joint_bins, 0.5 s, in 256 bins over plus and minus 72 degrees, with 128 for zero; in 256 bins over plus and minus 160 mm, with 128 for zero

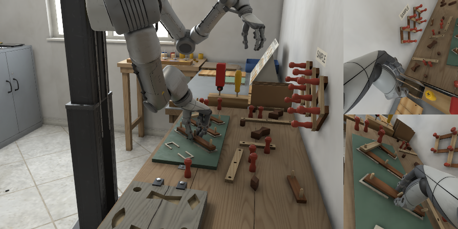R joints 39 71 -110 120 -36 -33 101, 353 -236 866, 1 3 -100, 78 63 3, 17, tips 15 30 135, 26 64 136, 7 64 135, -11 47 60. L joints 22 34 -7 126 55 -96 -2, 564 246 1108, 0 0 -100, -70 71 0, 45, tips 14 -20 134, 26 -82 135, 7 -81 136, -11 -44 71. Torso joints 895. Camera 413 -1218 1275, -14 94 -33, 99 14 0

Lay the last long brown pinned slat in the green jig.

126 127 129 127 127 128 129 6 127 128 128 128 128 128 128 128 128 128 128 128 128 128 128 128 128 128 128 112 128 128 128 128 128 128 128 128 128 128 128 128 128
